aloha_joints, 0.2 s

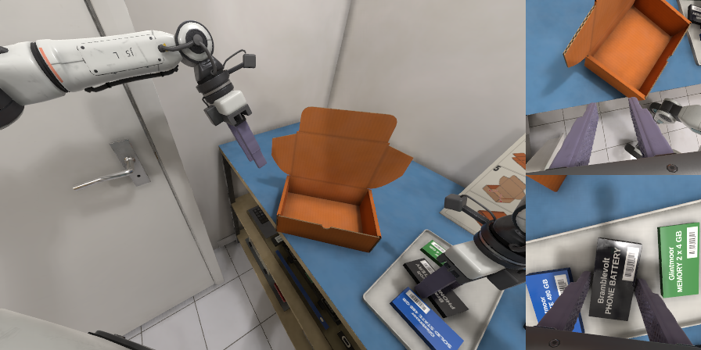R joints 110 62 -125 115 -88 71 21, 401 -304 868, 0 0 -100, 48 -88 0, 63. L joints 109 44 -100 88 -59 76 -3, 516 148 1044, 3 -42 -91, -69 -66 28, 44. Torso joints 357. Base. Camera 150 23 1333, 72 21 -67, 28 -96 0
[1.903, 0.774, -1.752, 1.528, -1.035, 1.319, -0.050, 0.34, 1.922, 1.081, -2.181, 2.007, -1.545, 1.238, 0.366, 0.49, 0.357, 0.000, 0.000, 0.000]

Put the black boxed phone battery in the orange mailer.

[1.903, 0.774, -1.752, 1.528, -1.035, 1.319, -0.049, 0.34, 1.922, 1.081, -2.181, 2.007, -1.545, 1.238, 0.366, 0.47, 0.357, 0.000, 0.000, 0.000]
